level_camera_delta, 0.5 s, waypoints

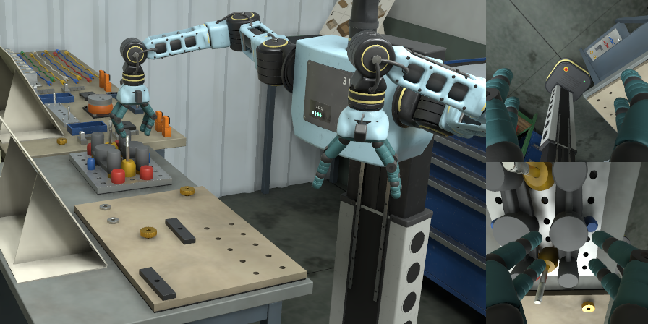R -270 707 2132, 0 100 -1, 89 1 45, 52, tips 19 -34 131, 19 34 131, -19 34 131, -19 -34 131. L 218 496 1274, 0 100 0, -98 0 21, 112, tips 19 66 131, 19 -66 131, -19 -66 131, -19 66 131. Base. Camera 831, 2 35 94, 100 -5 0

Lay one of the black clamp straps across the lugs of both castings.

R506464386500501500499t500500500i500499500m500501500r500500500 L500500500500500500500 B500500500
